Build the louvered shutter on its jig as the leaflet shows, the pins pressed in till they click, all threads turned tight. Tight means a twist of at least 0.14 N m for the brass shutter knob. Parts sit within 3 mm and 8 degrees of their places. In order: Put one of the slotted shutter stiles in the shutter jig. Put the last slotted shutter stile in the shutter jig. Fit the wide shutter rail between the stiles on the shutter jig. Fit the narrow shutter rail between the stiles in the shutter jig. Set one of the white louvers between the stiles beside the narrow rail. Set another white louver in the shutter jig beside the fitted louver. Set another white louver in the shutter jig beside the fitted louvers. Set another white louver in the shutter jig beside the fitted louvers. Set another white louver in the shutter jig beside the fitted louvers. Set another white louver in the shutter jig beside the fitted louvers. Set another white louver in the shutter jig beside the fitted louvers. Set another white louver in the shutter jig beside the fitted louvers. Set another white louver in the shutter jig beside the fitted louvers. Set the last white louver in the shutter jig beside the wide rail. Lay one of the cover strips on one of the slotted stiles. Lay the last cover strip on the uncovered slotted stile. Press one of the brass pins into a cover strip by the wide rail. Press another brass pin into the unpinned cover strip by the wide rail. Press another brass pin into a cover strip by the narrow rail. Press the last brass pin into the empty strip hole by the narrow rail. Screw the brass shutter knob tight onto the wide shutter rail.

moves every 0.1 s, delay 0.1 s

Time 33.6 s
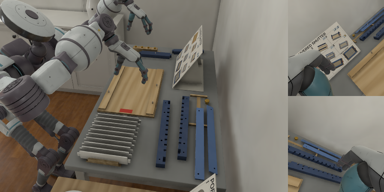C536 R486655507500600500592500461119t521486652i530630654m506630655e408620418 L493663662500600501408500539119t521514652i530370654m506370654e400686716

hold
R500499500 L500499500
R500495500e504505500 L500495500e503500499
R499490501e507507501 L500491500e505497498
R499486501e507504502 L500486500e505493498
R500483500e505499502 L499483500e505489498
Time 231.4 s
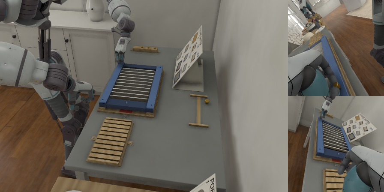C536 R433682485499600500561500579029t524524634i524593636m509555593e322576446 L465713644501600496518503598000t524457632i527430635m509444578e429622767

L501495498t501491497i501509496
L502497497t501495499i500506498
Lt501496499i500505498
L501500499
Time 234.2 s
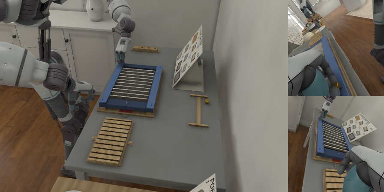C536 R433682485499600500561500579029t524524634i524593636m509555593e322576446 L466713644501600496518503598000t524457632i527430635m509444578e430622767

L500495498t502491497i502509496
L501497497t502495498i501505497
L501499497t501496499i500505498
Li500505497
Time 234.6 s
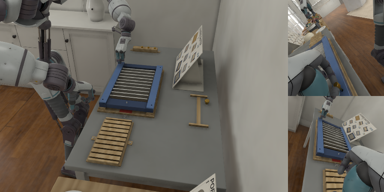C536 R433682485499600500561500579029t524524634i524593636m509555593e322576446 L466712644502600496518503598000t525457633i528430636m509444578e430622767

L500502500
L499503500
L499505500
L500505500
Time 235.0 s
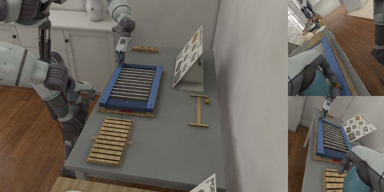C536 R433682485499600500561500579029t524524634i524593636m509555593e322576446 L466712643501600496518503598000t525458633i527430636m509444578e430622767

L500504500
Lt501494497i501506497
Lt501493497i501507497
Lt502492497
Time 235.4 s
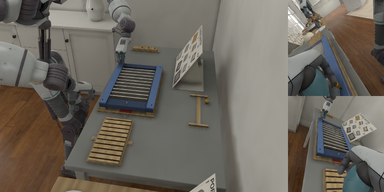C536 R433682485499600500561500579029t524524634i524593636m509555593e322576446 L466713643501600496518503598000t524457632i527430635m509444578e430623766

L500501500t502491497i502509496
L500496500t502490496i502510495
L500490500
L500486500t501492497i501509496
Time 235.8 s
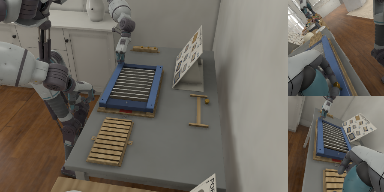C536 R433682485499600500561500579029t524524634i524593636m509555593e322576446 L466712643501600496518503598000t525457632i528430635m509444578e430623767

L500486500t501495498i501505497
L500491501t501496499i501504498
hold
hold
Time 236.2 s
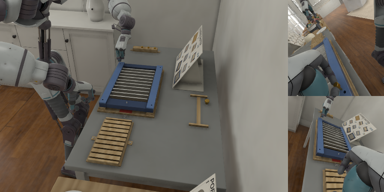C536 R433682485499600500561500579029t524524634i524593636m509555593e322576446 L466707643502600496518503598000t524458633i527430636m509444578e430620767

hold
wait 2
L501500499
hold
L501500500
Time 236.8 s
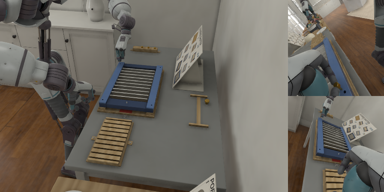C536 R433682485499600500561500579029t524524634i524593636m509555593e322576446 L466707643501600496518503598000t524458633i527430636m509444578e430620767

Le502496500
hold
hold
L498504502499500499500
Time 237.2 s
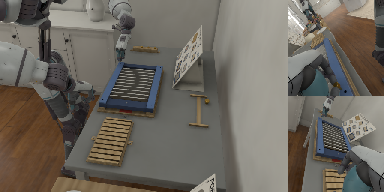C536 R433682485499600500561500579029t524524634i524593636m509555593e322576446 L466707643502600496518503598000t524458633i527430636m509444578e430619767

L497506504498500497500
L498507503498500497500
L499506501
L500506500
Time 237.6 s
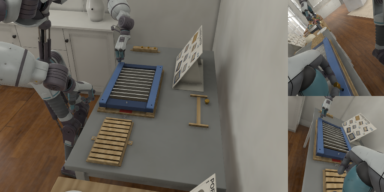C536 R433682485499600500561500579029t524524634i524593636m509555593e322576446 L466710644505600494518505598000t525458633i527430636m509444578e428619768

L500505500
hold
hold
hold
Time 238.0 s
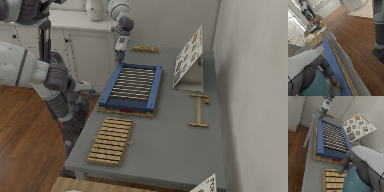C536 R433682485499600500561500579029t524524634i524593636m509555593e322576446 L466711644505600494518505598000t524458633i527430636m509444578e428619768

L501501500
L502501499
hold
Lt502494497i501506497
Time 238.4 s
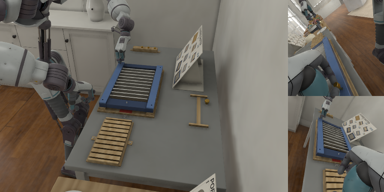C536 R433682485499600500561500579029t524524634i524593636m509555593e322576446 L466711644505600494518505598000t525458633i527430635m509444578e429620768

L500502500t501495498i500505498
L500504500
L500506500i501505498
L499507501t501494498i501506497
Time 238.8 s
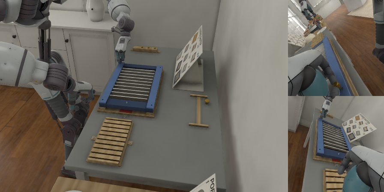C536 R433682485499600500561500579029t524524634i524593636m509555593e322576446 L466712644505600494518505598000t525457632i527431635m509444578e429620768

Lt500494498i501506497
L500501500t500494498i501506497
Lt499501502i500500502m500502515
Lt499498502
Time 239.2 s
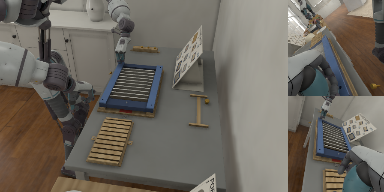C536 R433682485499600500561500579029t524524634i524593636m509555593e322576446 L466713644505600494518505598000t525452631i528436633m509444578e429621768

hold
Lt500496501
Lt500499499i500502499m500499500
Lt500499499i500503499m500500497
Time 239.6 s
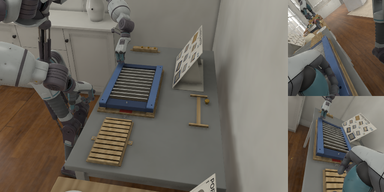C536 R433682485499600500561500579029t524524634i524593636m509555593e322576446 L466713644505600494518505598000t524451634i528434636m509446593e429621768

Lm500501496
Lm500500496
Lm500500496
hold
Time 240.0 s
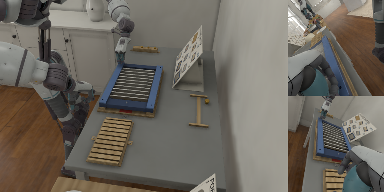C536 R433682485499600500561500579029t524524634i524593636m509555593e322576446 L466713644505600494518505598000t524452633i528435636m509446588e429621768

Lm500500498
hold
hold
Lm500500499
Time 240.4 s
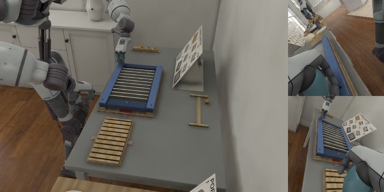C536 R433682485499600500561500579029t524524634i524593636m509555593e322576446 L466713644505600494518505598000t524452633i528435636m509446586e429621768

hold
hold
hold
Lt500499499
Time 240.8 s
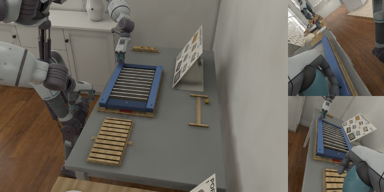C536 R433682485499600500561500579029t524524634i524593636m509555593e322576446 L466713644505600494518505598000t524452633i528435636m509446585e429621768

Li500501499
L500498500
L501489502t500502500i500497500m500500502
L503481507t500508500i499489500m500500503
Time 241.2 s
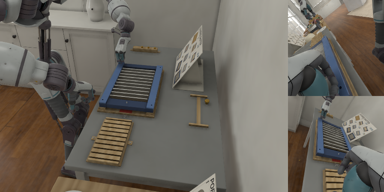C536 R433682485499600500561500579029t524524634i524593636m509555593e322576446 L466713644505600494518505598000t524452633i528435635m509446585e429621768

L510482521500498500500t500512502i498485500m500499505
L517490537500495500500t500510500m500500506
L524497551499489501500t500506500
L527499559499484501500
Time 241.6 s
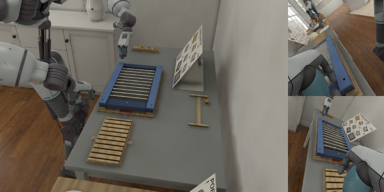C536 R433682485499600500561500579029t524524634i524593636m509555593e322576446 L471707654505600494514505599010t524463633i526420635m509446591e424613771

L528500562499480501500
L528500562500478501500
L528500561500477501500
L528501561499477501500
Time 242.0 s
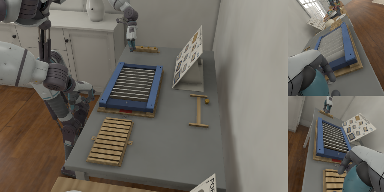C536 R433682485500600500561500579029t524524634i524593636m509555593e322576446 L483706679504600494485507599011t524464633i526419635m509446593e413599777

L527503562499477501500
L527506562499478501500
L527510561500481501500
L525516556500484500500
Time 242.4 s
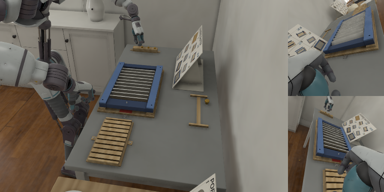C536 R433682485500600500561500579029t524524634i524593636m509555593e322576446 L493707701504600493458508590011t524464633i526419635m509446593e407589779

L519523542500490500500
L511528527500495500500
L504529511
L501526503
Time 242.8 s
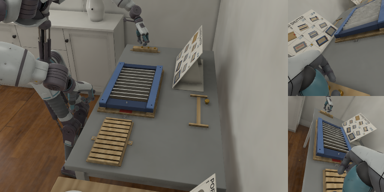C536 R433682485499600500561500579029t524524634i524593636m509555593e322576446 L502717720504600492443509582011t524464633i526419635m509446593e408592779

L500515499
hold
L499503499
hold
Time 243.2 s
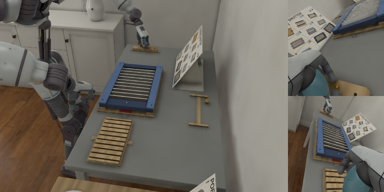C536 R432682485499600500561500579029t524524634i524593636m509555593e322576446 L502722720505600493443508582011t524463632i526419635m509446593e410596778

L500502499t500501502
L499500498
L499499498501500499500t501502502
L499502498t501502502
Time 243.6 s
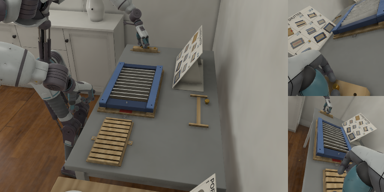C536 R433682485499600500561500579029t524524634i524593636m509555593e322576446 L502722720505600493443508582010t523463633i526419635m509446593e410596779

L499504498
hold
Lt501502502
L500504499
Lt502503502
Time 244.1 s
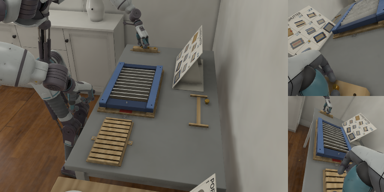C536 R432682485499600500561500579029t524524634i524593636m509555593e322576446 L502722720506600495443508582011t523464633i526419635m509446593e410595779

Lt501500501i500502500
Lt501496501i501505500
hold
Li501505500
Li500505500
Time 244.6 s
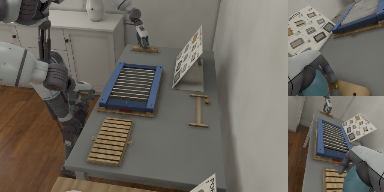C536 R432682485499600500561500579029t524524634i524593636m509555593e322576446 L502722720505600495443507582008t524462633i526423635m509446593e410595779

Li500505500
Lt500498500i500505500
L500504498t500501500i500501499
Lt501496498i501504497m500500497
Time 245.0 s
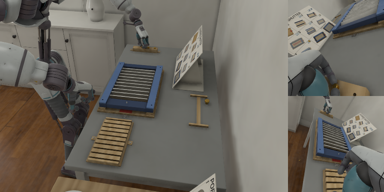C536 R432682485499600500561500579029t524524634i524593636m509555593e322576446 L502722720506600495443508582003t524460633i527428635m509446593e410595779

Lt501492497i501507496m500501496
L500502499t502490497i502509496
L500497498t502490497m500500496
L500490498i502509496m500500496
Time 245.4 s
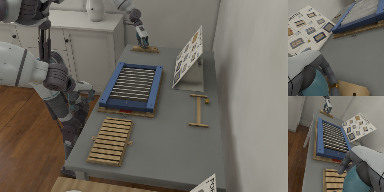C536 R433682485499600500561500579029t524524634i524593636m509555593e322576446 L502722720506600495443508582000t524459631i527430634m509447589e410595779

L500481498t502489497m500500496
L500474497t502489496m500500496
L496470492m500500496
L491470485499501500500
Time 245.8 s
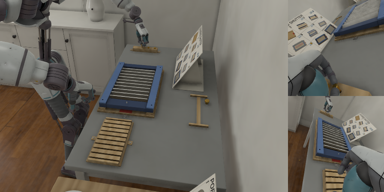C536 R433682485499600500561500579029t524524634i524593636m509555593e322576446 L502716720506600494444508582000t524458633i528430635m509446584e408591779

L483475468i501510495m500500497
Re500501500 L476482453499502501500e493491501
L470489443500504501500m500499498e496498501
L468492441500506500500
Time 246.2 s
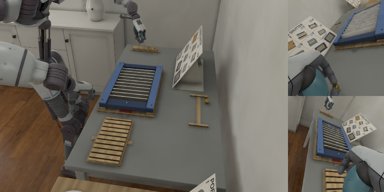C536 R433682485499600500561500579029t524524634i524593636m509555593e322576446 L495705708505600494445508583000t524458633i527430635m509446581e404585780

L467496440499508500500
L468499440499509500500m500499499
L470500439500510500500
L471500438500510501500
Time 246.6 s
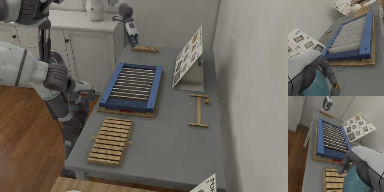C536 R432682485499600500561500579029t524524634i524593636m509555593e322577446 L481703684505600494453508588001t524458633i527430635m509445579e406588780

L472500438500510501500
L474500438499511500500
L476500437499511500500
L478500436500511500500
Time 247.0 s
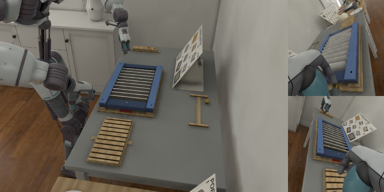C536 R433682485499600500561501579029t524524634i524593636m509555593e322577446 L471703662504600494465507593001t524458633i527430635m509445579e413602777

L480500435500511500500
L483500434500510500500e537557470
L485499434500510500500e539557463
L486499434500511500500e540557457
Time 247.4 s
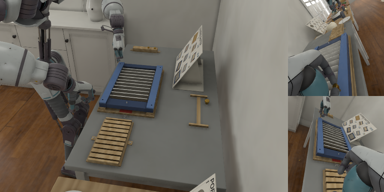C536 R433682485499600500561501579029t524524634i524593636m509555593e322577446 L461704632503600493481507598001t524458633i527430635m509445579e426625767

L487500434500511500500e539556450
L489501433500511500500e540552444
L491499433500510500500e539545439
L491499433500510500500e538539436
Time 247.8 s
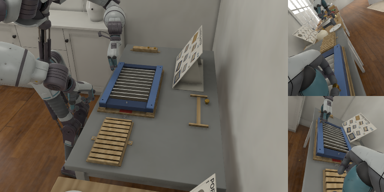C536 R433682485499600500561501579029t524524634i524593636m509555593e322577446 L456704608502600494494507600001t524458633i527430635m509445579e443648747

L491500433500510500500
L492501433499509500500
L492500433499507500500
L491501434499506500500
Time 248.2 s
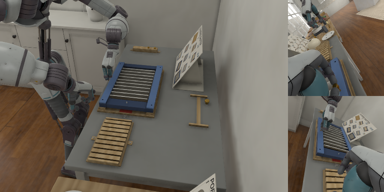C536 R433682485499600500561501579029t524524634i524593636m509555593e322577446 L452704577501600494510506599001t524458633i527430635m509445579e457662719

L491502436500504499500
L492504440500503499500
L494508454
L496511471
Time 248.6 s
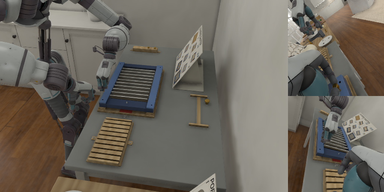C536 R433682485499600500561501579029t524524634i524593636m509555593e322577446 L448705551501600494517506598001t524458633i527430635m509445579e464671690

L498508487
hold
hold
hold
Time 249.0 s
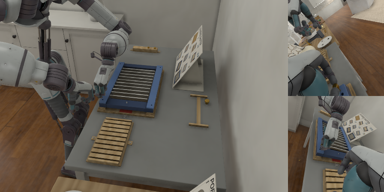C536 R433682485499600500561500579029t524524634i524593636m509555593e322577446 L447708542501600494517506598001t524458633i527430635m509445579e464673682

L501501500
hold
L501502501
L501504502
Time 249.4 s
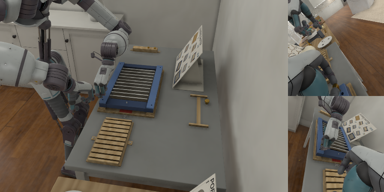C536 R433682485499600500561500579029t524524634i524593636m509555593e322577446 L447708543501600493517506598001t524458633i527430635m509445579e464673682

L502506502
L501507501
L500507500
L500507500
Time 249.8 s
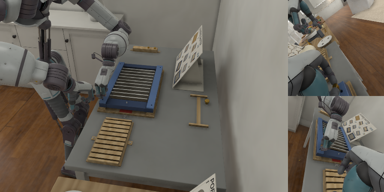C536 R433682485499600500561500579029t524524634i524593636m509555593e322577446 L448710543501600493517506598001t524458633i527430635m509445579e463674683

L500507500
L500507500
L500506500
hold
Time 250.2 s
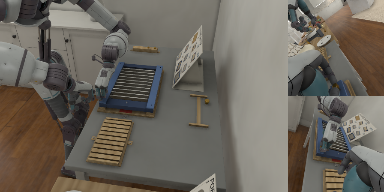C536 R433682485499600500561500579029t524524634i524593636m509555593e322577446 L448713543501600493517507598001t524458632i527430635m509445579e462675683

hold
hold
hold
L500506500t504484492i503514492
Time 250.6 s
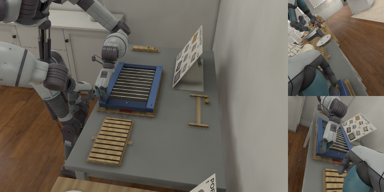C536 R433682485499600500561500579029t524524634i524593636m509555593e322577446 L448714543501600493517506598001t524458632i527430635m509445579e462675683

L500510500t504480490i504518490
L500512500t504479489i504519489
L500512501i503520489
L500513500
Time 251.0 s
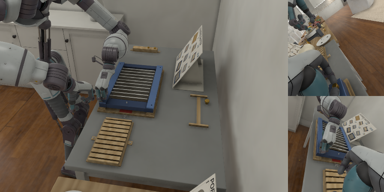C536 R433682485499600500561500579029t524524634i524593636m509555593e322577446 L448715543501600493517507598001t524458632i527430635m509445579e461675684

L500513500t503479490i504521488
hold
hold
L500506501
L500502501
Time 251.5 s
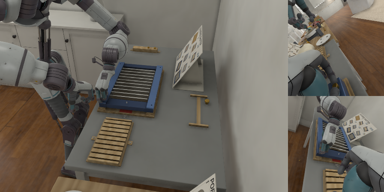C536 R432682485499600500561501579029t524524634i524593636m509555593e322577446 L448716543501600493517507598001t524458632i528430635m509445579e461676684

L500501500
hold
hold
hold
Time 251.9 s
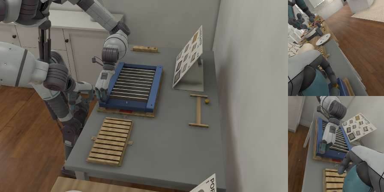C536 R433682485499600500561500579029t524524634i524593636m509555593e322577446 L448716543501600494517506598001t524458633i528430635m509445579e461676683

Lt502484492i502516491
Lt501494497i501506497
Lt500501500i499500500
L499502501i497499500
